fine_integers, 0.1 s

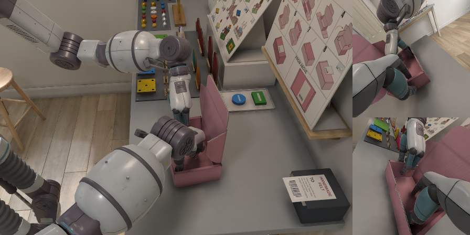R 617 -51 23, 1 1 -100, 58 81 1, 40, tips 22 16 153, 21 99 155, 9 54 93. L 600 90 41, 2 -6 -100, -14 99 -6, 3, tips 22 -43 152, 24 -80 154, 9 -55 85. Base. Camera 554 -675 775, 3 74 -67, 100 -7 -2
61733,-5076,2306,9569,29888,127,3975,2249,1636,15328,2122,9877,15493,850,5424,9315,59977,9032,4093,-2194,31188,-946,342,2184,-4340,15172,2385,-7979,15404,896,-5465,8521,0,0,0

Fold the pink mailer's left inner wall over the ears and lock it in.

61508,-5095,167,9662,29852,275,2534,2579,2249,15356,2139,9702,15523,826,5428,9365,60185,9246,3928,-2196,31012,-3176,0,2284,-5340,14872,2585,-6679,15004,892,-5464,8504,-9,-11,-1
